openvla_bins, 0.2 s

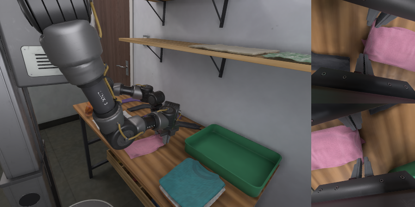R 55 204 888, -9 84 53, 86 -20 47, 8. L 10 166 963, 3 93 36, -86 21 -46, 2. Base. Camera 585, 5 -91 -41

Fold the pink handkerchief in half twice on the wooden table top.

130 133 132 126 126 131 10 130 133 132 126 127 131 0 128 128 128
